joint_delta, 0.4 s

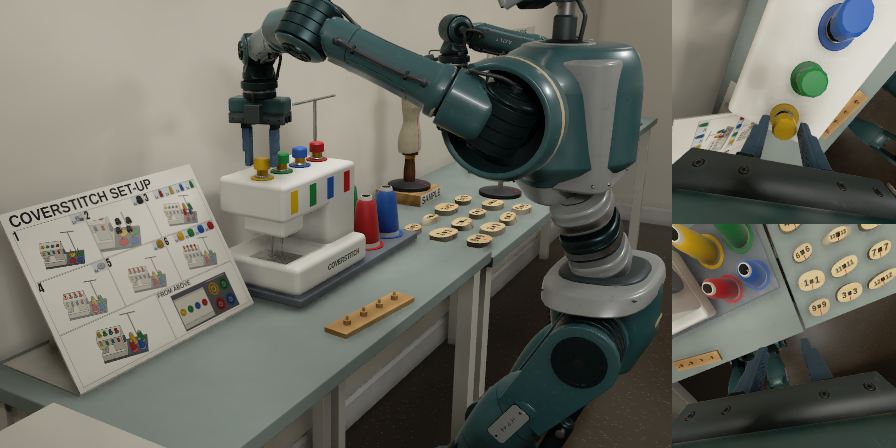R joints 101 75 -83 121 -79 103 -123, 361 -323 299, 1 0 -100, -18 -98 0, 46. L joints 117 17 -124 70 -56 78 146, 558 126 277, 0 0 -100, -96 -27 0, 40. Torso joints 377. Base. Camera -335 1295 599, 50 -81 -30, -85 -53 0

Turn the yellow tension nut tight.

L500500499500500500503462 B500500500
